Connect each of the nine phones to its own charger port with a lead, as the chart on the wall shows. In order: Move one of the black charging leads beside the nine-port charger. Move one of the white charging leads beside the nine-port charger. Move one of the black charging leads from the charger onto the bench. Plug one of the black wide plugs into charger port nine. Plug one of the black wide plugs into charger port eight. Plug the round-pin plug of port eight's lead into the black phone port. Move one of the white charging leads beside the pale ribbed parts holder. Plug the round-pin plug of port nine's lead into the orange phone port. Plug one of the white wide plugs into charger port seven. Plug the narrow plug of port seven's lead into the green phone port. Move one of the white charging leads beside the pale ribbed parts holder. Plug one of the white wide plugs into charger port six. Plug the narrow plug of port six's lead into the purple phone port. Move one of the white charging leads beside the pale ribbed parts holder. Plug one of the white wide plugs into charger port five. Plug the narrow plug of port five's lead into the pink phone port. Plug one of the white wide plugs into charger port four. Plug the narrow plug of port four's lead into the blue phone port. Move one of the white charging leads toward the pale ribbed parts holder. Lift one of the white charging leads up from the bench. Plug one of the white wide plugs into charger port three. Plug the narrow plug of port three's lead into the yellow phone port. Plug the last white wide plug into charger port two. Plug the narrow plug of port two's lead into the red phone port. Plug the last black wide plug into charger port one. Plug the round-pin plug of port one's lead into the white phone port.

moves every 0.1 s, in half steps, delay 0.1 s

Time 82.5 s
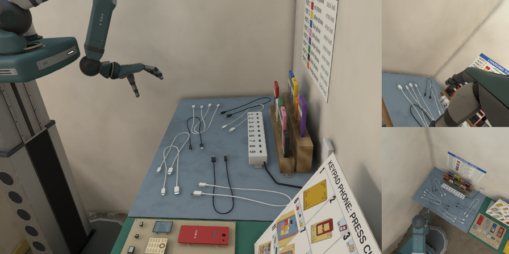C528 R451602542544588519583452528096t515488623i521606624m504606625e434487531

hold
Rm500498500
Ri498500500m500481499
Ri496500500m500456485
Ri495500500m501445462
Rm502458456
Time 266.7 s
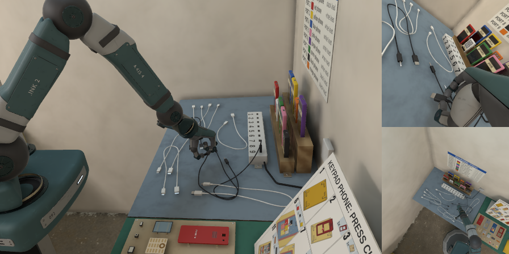C528 R503642464505600495580499560004t518533607i518558609m507545563e437518420

R540480512487474479500
R546484515486472475500
R544486514486472475500t501506497i502492496
R542486513486474475500t501507497i502491495
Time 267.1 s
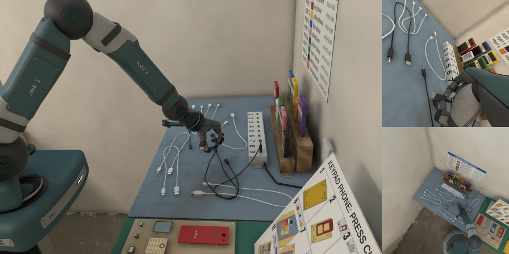C528 R512638466522597489568493573004t518533607i518558609m507545563e437518420

R541486515485474474500t501508496i502490494
R543486516485474474500t501510495i502489493
R541486515484476472500t501511495i502488493
R540488514484476472500t500511494i502487493
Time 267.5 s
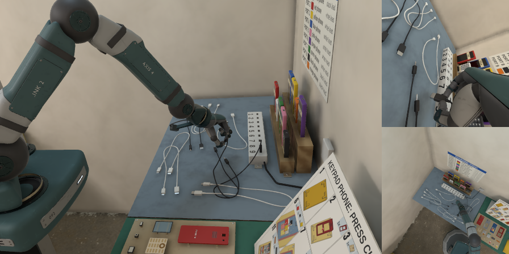C528 R521635469541590484552492585003t519533607i519557608m507545563e440520422

R540488514483476473500t501511494
R540490514483478473500
R540488514483478473500
R538488513482478471500
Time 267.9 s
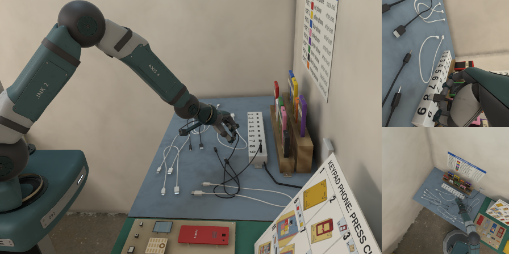C528 R530632472560578482535494593003t518533607i524557609m507545563e442523423

R538490513482480471500
R540492514482480471500
R540496512481482473500t502511494
R544500507484486476500t502512493i497487491
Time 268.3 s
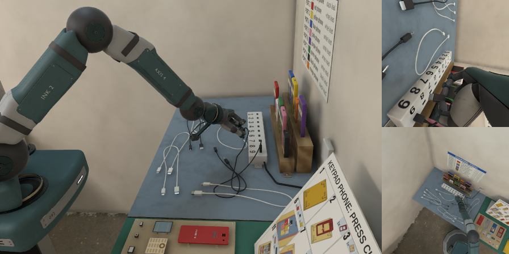C528 R539630475577561482521502598003t518533607i524557609m507545563e445527425

R547508502488492482500
R542518498493498491500t502508495i498490493m500500499
R534524497t501505497i501494496
R520526498i501494497
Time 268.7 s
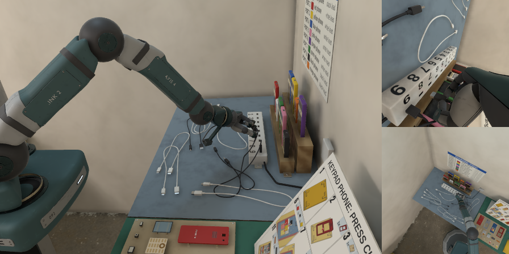C528 R548632475583552482517508598003t520533607i518557608m507545563e450533426

R510526497500502500500
R503516499
hold
hold
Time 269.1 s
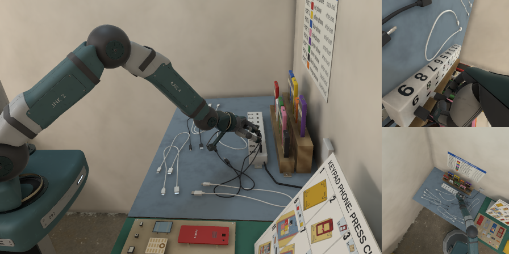C528 R551636475583552481518507598004t520533607i518558609m507545562e453538427

hold
hold
R502502501493496495500
R503504499487492490500
R501508498488492493500t498506497i501493496
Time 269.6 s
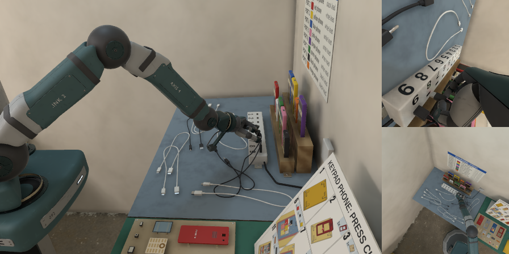C528 R551636475585549481516510598004t520533607i518558609m507545562e453538427

R500510500
R500510500
R500510500
hold
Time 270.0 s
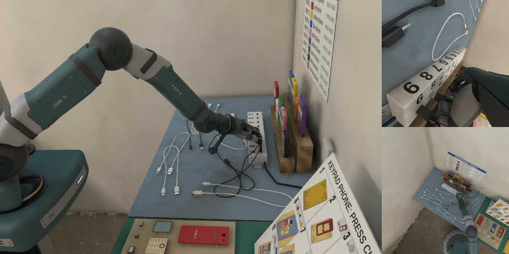C528 R551638475586547481514514598003t518533607i518558609m507545562e453539428

hold
R500502500t501506497i502491496
Rt501508496i502490495
Rt501509495i502489494
Rt501511494i502488493
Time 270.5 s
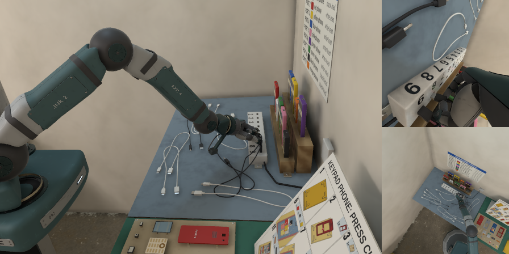C528 R551638475586547481514514598003t518533607i519558609m507545562e454539428

R501502503i503487493
Rt502512494
R500502504
hold
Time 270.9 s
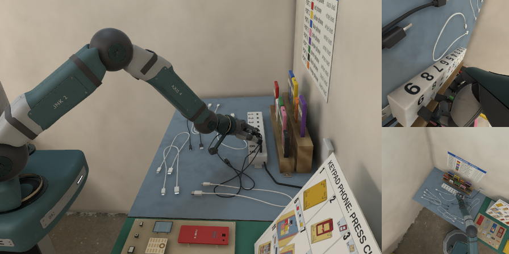C528 R551638475586547481514514598003t517533607i518558609m507545562e454540428

R501504503
R500504500
hold
hold
